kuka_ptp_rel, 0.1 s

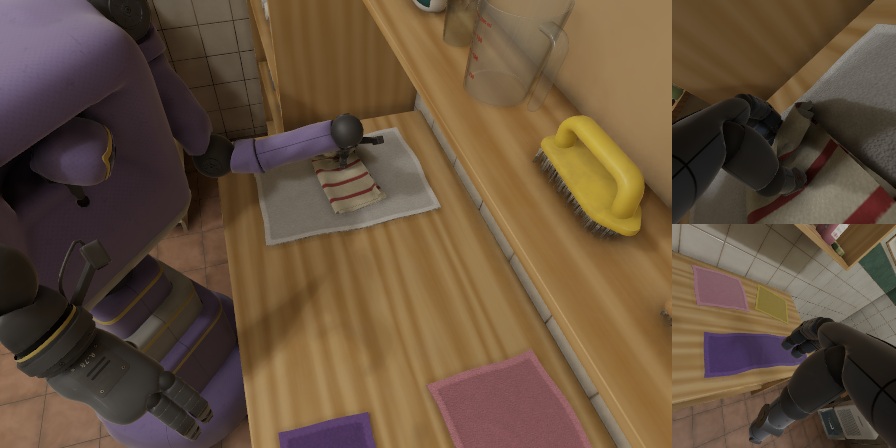R joints 97 41 -81 109 -118 86 -113, 527 -167 335, 0 0 -100, 100 0 0, 83, tips 17 -11 104, 26 92 107, 7 92 107. L joints 25 -1 38 86 -54 -106 87, 344 526 21, -4 1 -100, 73 -68 -4, 39, tips 16 -13 106, 26 -68 107, 7 -68 107. Torso joints 407. Camera 760 -191 821, -31 52 -80, 86 51 0

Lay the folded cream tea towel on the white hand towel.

L: PTP_REL {A1 -0.12, A2 0.09, A3 0.13, A4 0.00, A5 0.12, A6 0.13, A7 -0.06}
L: GRIP(51.9)
L: SET_thumb({thumb_x 0.4, thumb_y 2.6, thumb_z 0.4})
L: SET_middle({middle_x 0.0, middle_y -1.9, middle_z -0.1})
